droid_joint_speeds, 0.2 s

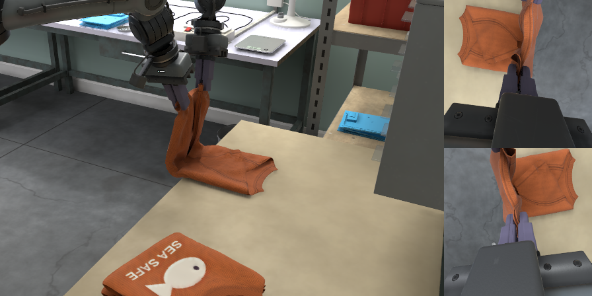R joints 69 36 -76 102 -72 -12 59, 489 -64 934, 12 37 -92, 99 -1 13, 7. L joints 64 32 -68 100 -77 -16 56, 489 51 933, 12 -38 -92, -99 1 -13, 8. Torso joints 433. Base. Camera 964 -964 1366, -34 81 -47, 92 40 4

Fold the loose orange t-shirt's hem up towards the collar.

[0.10, -0.22, -0.06, -0.62, -0.07, 0.38, -0.23, 0.91, 0.33, -0.14, -0.38, -0.58, 0.14, 0.51, -0.15, 0.91, -0.003, 0.000, 0.000, 0.00]
